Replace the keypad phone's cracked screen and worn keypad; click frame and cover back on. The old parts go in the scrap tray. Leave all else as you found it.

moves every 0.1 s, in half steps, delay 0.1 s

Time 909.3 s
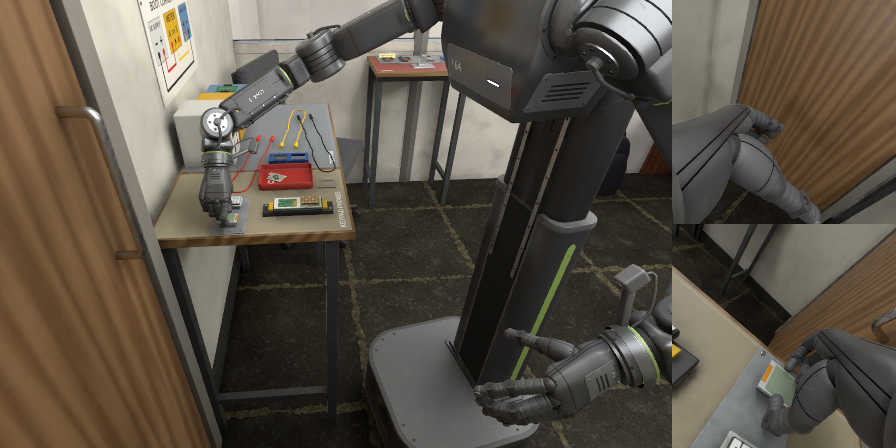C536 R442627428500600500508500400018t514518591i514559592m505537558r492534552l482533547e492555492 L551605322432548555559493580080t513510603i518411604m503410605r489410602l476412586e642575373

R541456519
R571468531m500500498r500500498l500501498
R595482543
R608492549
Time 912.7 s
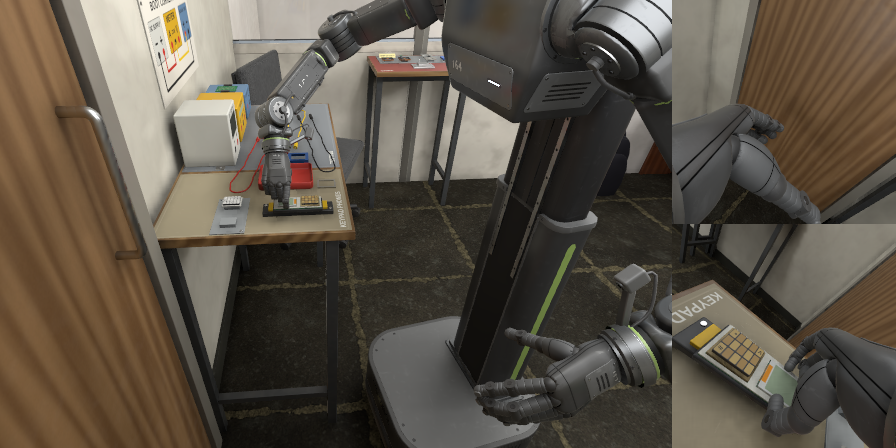C536 R473626443505600500507500400019t514517591i514560592m505538553r491535547l482535543e505551521 L551605322432548555559493580080t513510603i518411604m503410605r489410602l476412586e642575373

Rt500496500i500504500
Rt499496500i499505500m500499504r500500503l500499501
Rm500498506r500499503l500498505
Rm500499506r500498504l500499503
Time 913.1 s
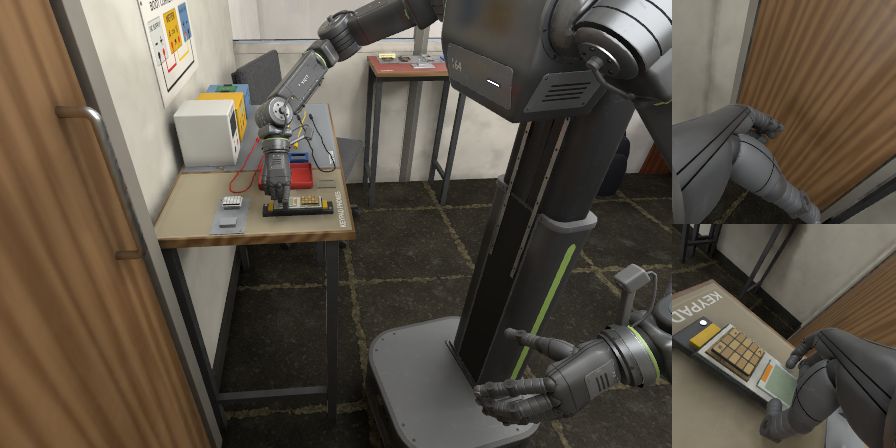C536 R473626443505600500507500400026t513513591i514565592m505537556r491535550l482534544e505551521 L551605322432548555559493580080t513510603i518411604m503410605r489410602l476412586e642575373

Rm500500505r500499504l501498503
Rr500500504l501499502
R501498498m500500502l501499502
R506486500r500500502
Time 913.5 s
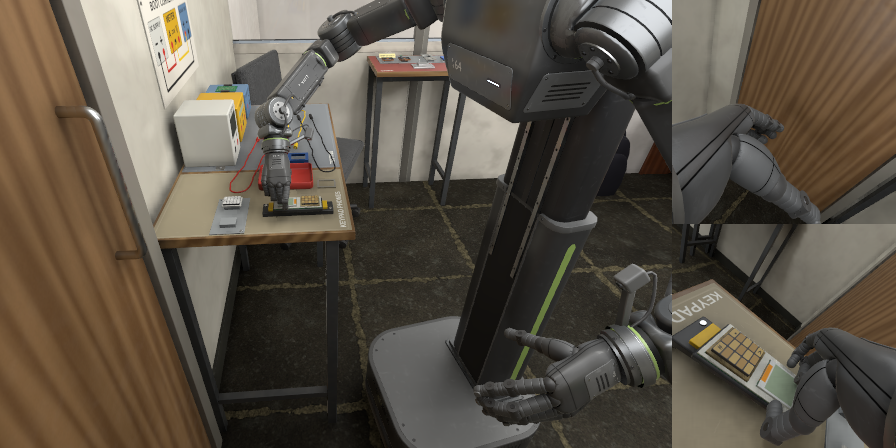C536 R473626442505600500507500400026t513512591i513566592m505536561r491534554l482532548e504551520 L551605322432548555559493580080t513510603i518411604m503410605r489410602l476412586e642575373

R510468501m500500501l500500501
R534462503500500503500r500500501l500500501
R567472507499498507500
R580492507501498508500
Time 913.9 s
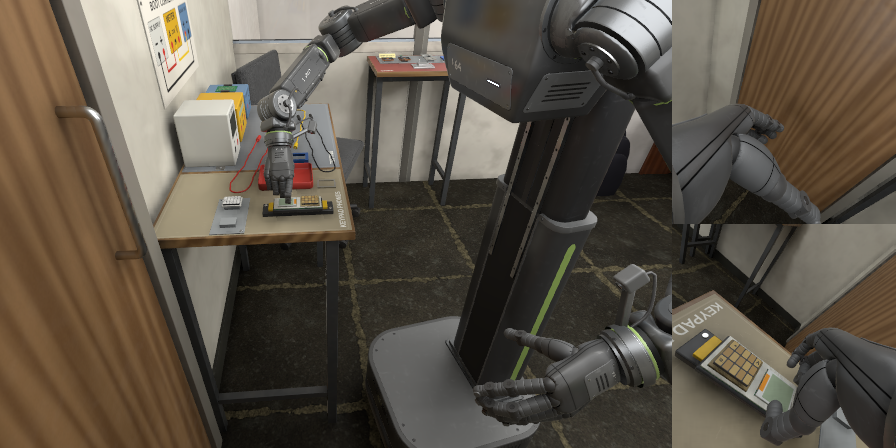C536 R478621443503600500508500400026t513512591i513566592m505536562r492534555l482532549e506548525 L551605322432548555559493580080t513510603i518411604m503410605r489410602l476412586e642575373

R566512506l500501501
R537522502
R516524500
R506518500500500500500
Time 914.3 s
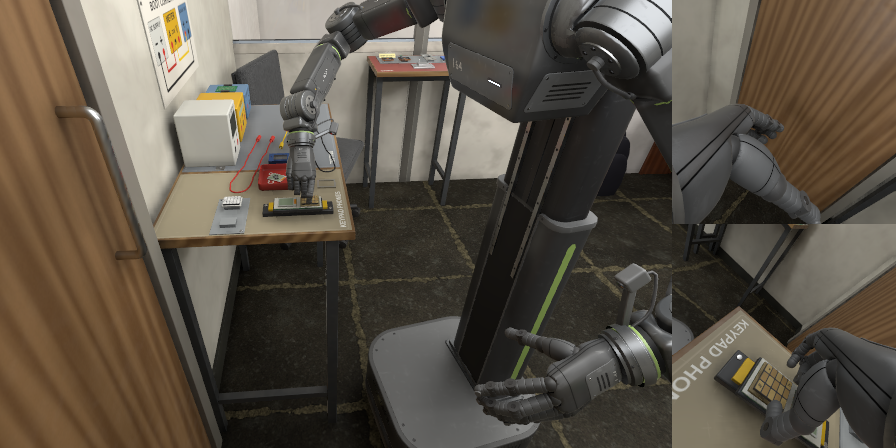C536 R487624444500600500508500400026t513512591i513566592m505536562r492534555l482533550e509548527 L551605322432548555559493580080t513510603i518411604m503410605r489410602l476412586e642575373

R502510501
hold
hold
hold
Rt500503500i500497500
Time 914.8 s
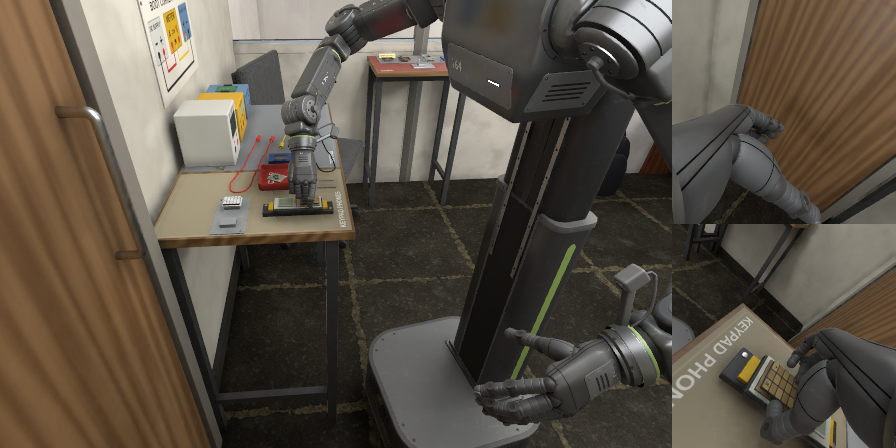C536 R487625444500600500508500400026t513512591i513566592m505536562r492534555l482533550e509549527 L551605322432548555559493580080t513510603i518411604m503410605r489410602l476412586e642575373

Rt501505500i501495500
Ri501495500
Ri501495500
Ri500495500
Rt500501500i500495500
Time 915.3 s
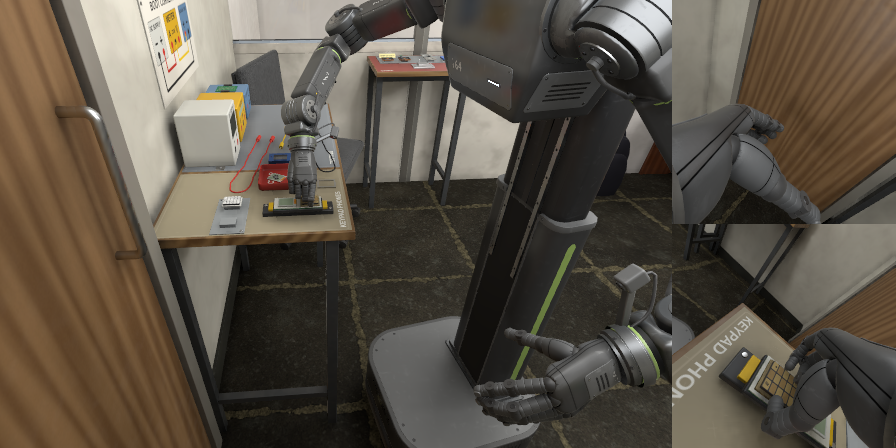C536 R487625444500600500508500400018t514517591i514560592m505536562r492534555l482533550e509549527 L551605322432548555559493580080t513510603i518411604m503410605r489410602l476412586e642575373

Rt500502500i500499500
Rt500501499i500499499
Rt500503499i501496498m500500499r500500499l501500499
Rt500504499i501494498m500500498r500500498l501500498
Rm500500497r500500497
R503496500t500505499i501493498m500500497l500500498
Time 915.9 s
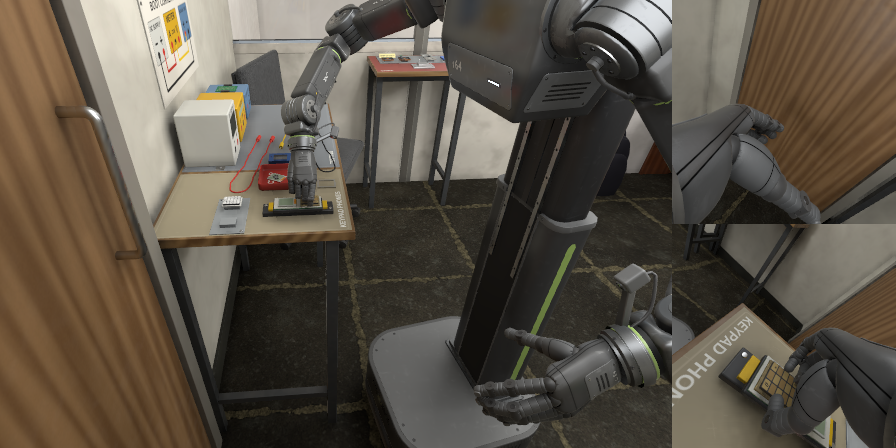C536 R487625444500600500508500400017t514518591i514559592m505537561r492534554l482533549e509549527 L551605322432548555559493580080t513510603i518411604m503410605r489410602l476412586e642575373

R502490501t500506498i501492497m500500497r500500498l500500498
R499478507t500507498i501491497m500500497r500500498l500500498
R497468516500504500500t500508497r500500498l500500498
R491472539500514500500t501509497i502490496m500500497r500500498e518468531
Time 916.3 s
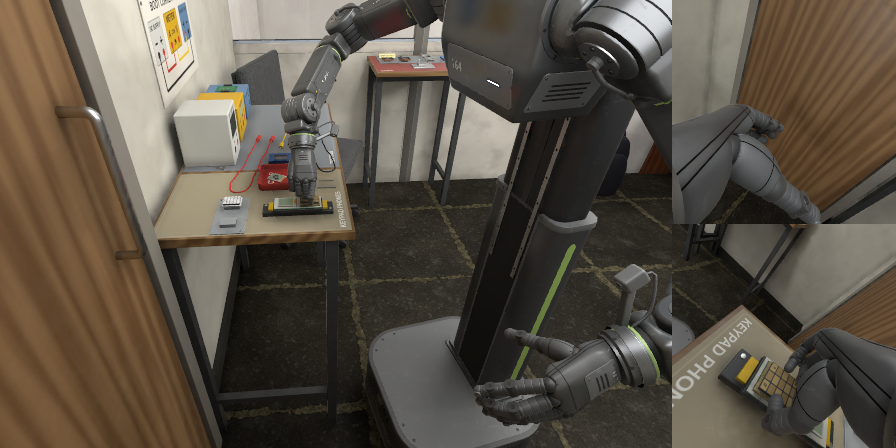C536 R487623444500600500508500400017t514518591i514558592m505537557r492534552l482533546e510547529 L551605322432548555559493580080t513510603i518411604m503410605r489410602l476412586e642575373

R484484565500528500500r500500498l501501498e532464543
R478494586500538500500e544462550
R475496599500542500500m500501498r500501498l500501498e551462551
R472496605500542500500e554462548
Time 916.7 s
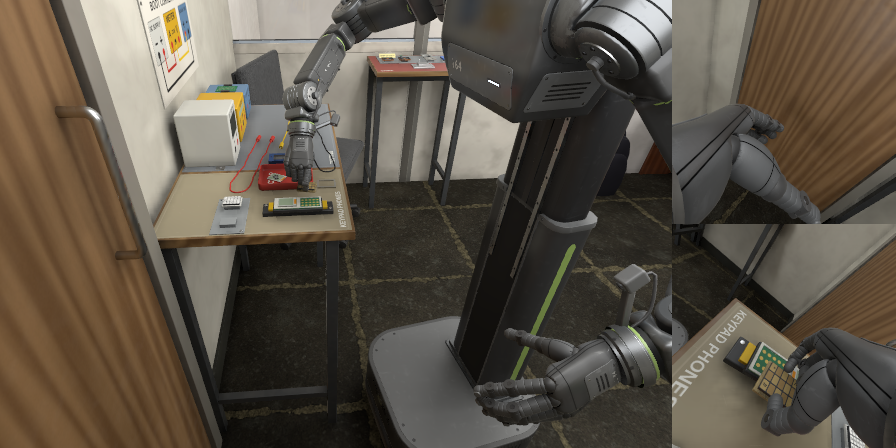C536 R483620456500600500491500400017t515518591i515558592m505537555r492534549l482534544e517540537 L551605322432548555559493580080t513510603i518411604m503410605r489410602l476412586e642575373

R472496605500542500500e551460542
R472496602500542500500
R474500593500538500500t500509496r500501499l500501499
R482512568502528501500
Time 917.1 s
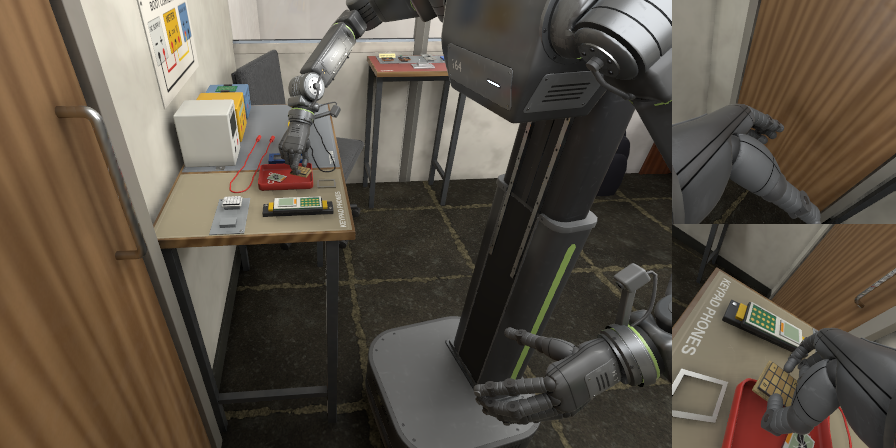C536 R478620474500600500465500406017t515518591i515558592m505538553r492535548l482535543e525534543 L551605322432548555559493580080t513510603i518411604m503410605r489410602l476412586e642575373

R491526539502516501500
R497524516
hold
R500504500
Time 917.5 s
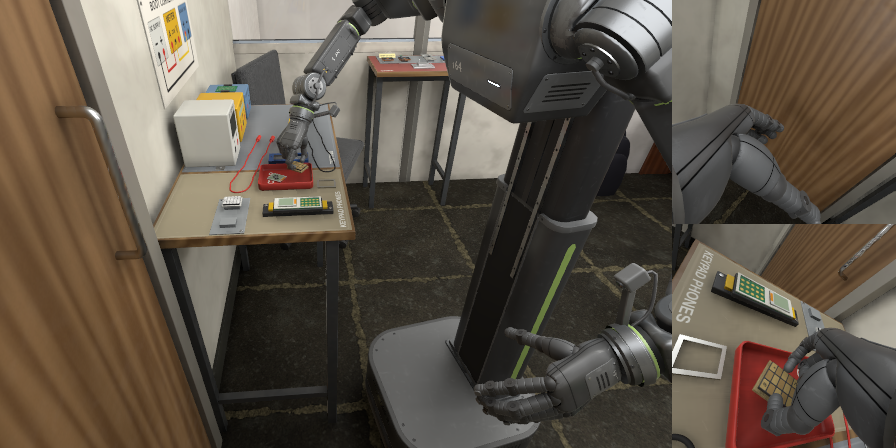C536 R476623481500600500456500410017t515518591i515558592m505538553r492535547l482535543e526534544 L551605322432548555559493580080t513510603i518411604m503410605r489410602l476412586e642575373

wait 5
R500498497
hold
hold
hold
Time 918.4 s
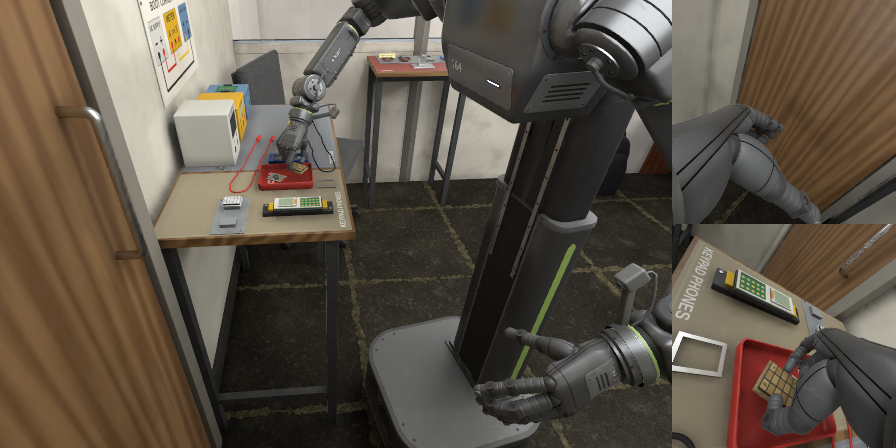C536 R476623481500600500456500410017t515518591i515558592m505538553r492535547l482535543e526534544 L551605322432548555559493580080t513510603i518411604m503410605r489410602l476412586e642575373

R503514500500502500500
R503526500
R503534500
R502532501
R502522501
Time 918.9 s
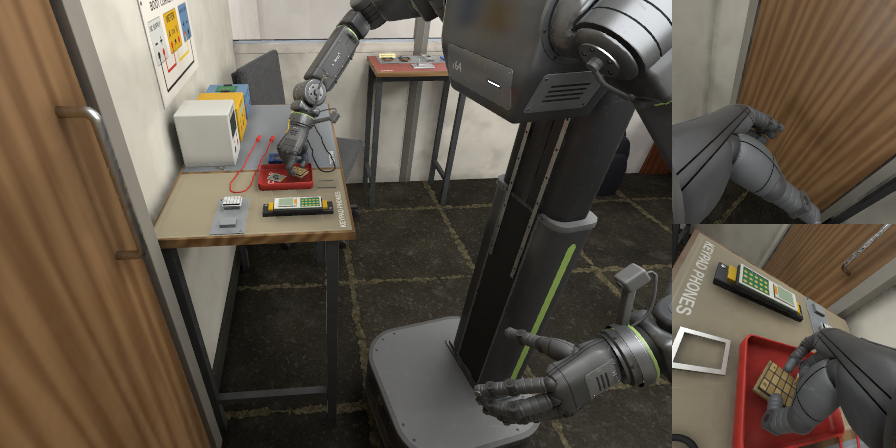C536 R476628481500600500456500410017t515518591i515558592m505538553r492535547l482535543e525537542 L551605322432548555559493580080t513510603i518411604m503410605r489410602l476412586e642575373

hold
hold
hold
Rt500507497i501492497r500501500
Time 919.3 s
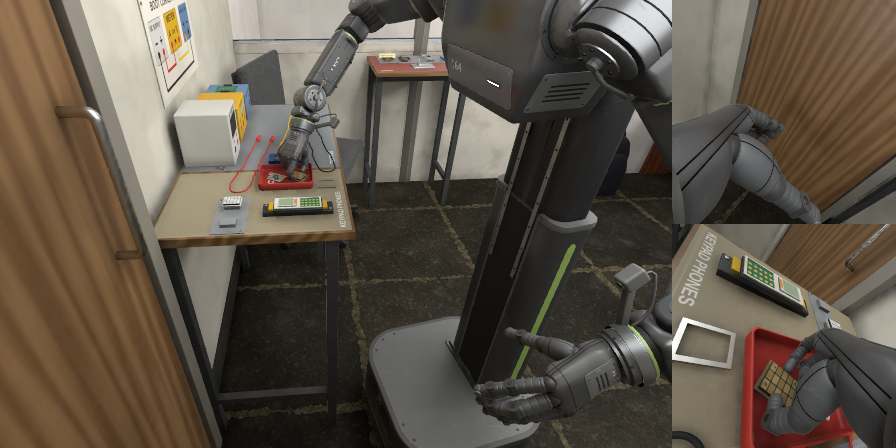C536 R476630481500600500456500410017t515518591i515558592m505538553r492535547l482535543e524537542 L551605322432548555559493580080t513510603i518411604m503410605r489410602l476412586e642575373

Rt500502499i500497499r500501500
Rt500499500i500501500r500499500
Rt500498500r500499500
Rt500497500i500502500
Rt499496500i499505500m500500501r500500501l500499501
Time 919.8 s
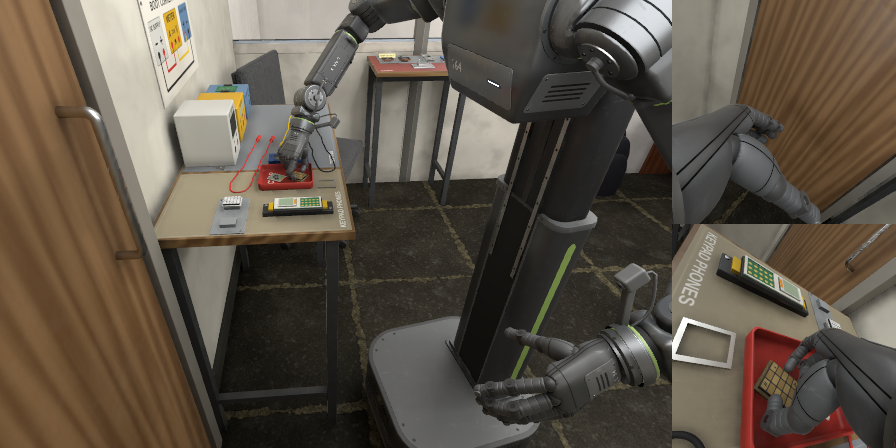C536 R476630481500600500456500410019t515517591i515559592m505538553r492535547l482535542e524537542 L551605322432548555559493580080t513510603i518411604m503410605r489410602l476412586e642575373

Rt499495500i499507500m500499505r500498502l501498502
Rt499497499i499506499m500500505r500499505l500499503
Rm500500505l501498504
Ri500501499m500500505r500500503l500499505
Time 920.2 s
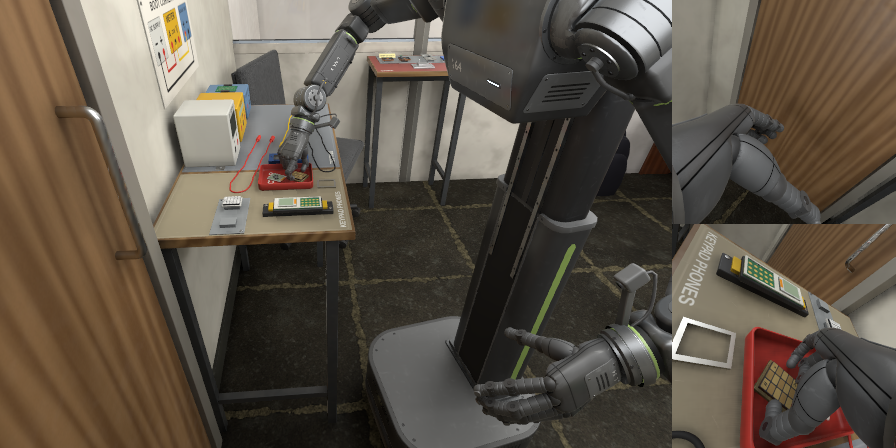C536 R476630481500600500456500410027t514512591i513566591m505537558r492534551l482534546e524537542 L551605322432548555559493580080t513510603i518411604m503410605r489410602l476412586e642575373

Rr500500502
R501498498r500500502
R501494498l500500501
R501480498r500500502
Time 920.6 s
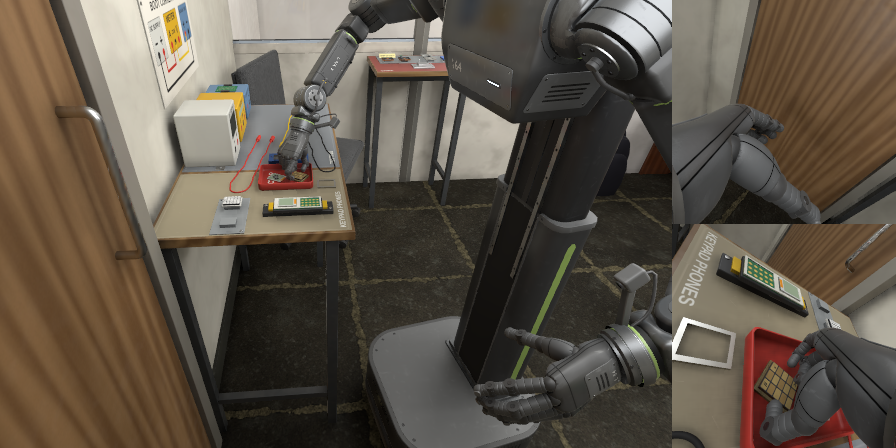C536 R476630481500600500456500410027t514512590i513566591m505537562r492534554l482533549e524537542 L551605322432548555559493580080t513510603i518411604m503410605r489410602l476412586e642575373

R498462499
R494448495
R489446485500496500500
R467460467500486500500
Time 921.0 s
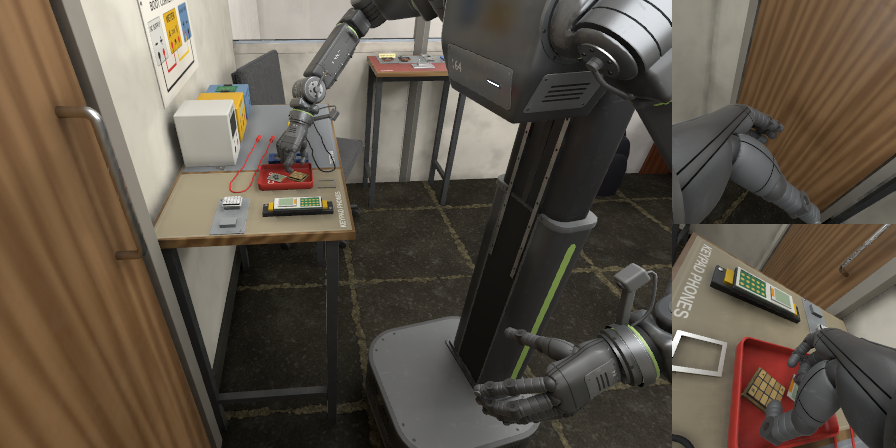C536 R476623481500600500456500410027t514512590i513566591m505537562r492534555l482533550e526535543 L551605322432548555559493580080t513510603i518411604m503410605r489410602l476412586e642575373

R446478447500474500500
R427490428500466500500
R418494418500464500500
R413496414500462500500
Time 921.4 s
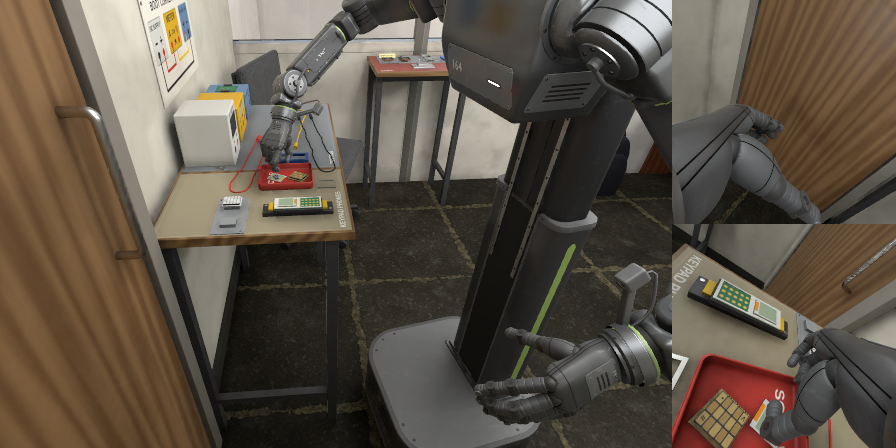C536 R466619471500600500470500405027t514512590i513566591m505537562r492534555l482533550e519538539 L551605322432548555559493580080t513510603i518411604m503410605r489410602l476412586e642575373

R413496414500462500500e414540407
R413494414500462500500
R414494415499462502500
R428500427500468503500
